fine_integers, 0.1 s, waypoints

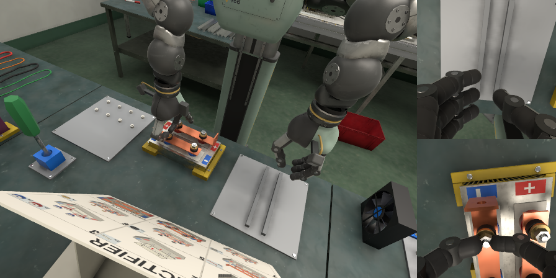R 540 -45 73, -1 0 -100, -100 2 1, 7, tips 0 -13 129, 23 84 142, 0 11 130, -23 87 141. L 525 281 138, 1 -2 -100, 6 -100 2, 14, tips 0 16 145, 23 -15 146, 0 -15 147, -23 -15 146. Base. Camera 903 200 517, -66 -23 -72, -44 89 12
54046,-4508,7285,21991,-22386,-136,708,0,-1346,12851,2303,8424,14220,0,1132,13015,-2303,8730,14106,52521,28057,13848,31233,876,209,1374,0,1625,14492,2303,-1516,14629,0,-1518,14662,-2303,-1468,14638,0,0,0

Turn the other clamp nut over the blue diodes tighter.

54046,-4508,7285,17454,-26069,-124,0,0,86,11862,2303,7924,14420,0,-1184,11387,-2303,8743,14098,52494,28072,13873,31259,823,216,1361,0,1617,14499,2303,-1526,14624,0,-1544,14667,-2303,-1476,14624,11,40,2
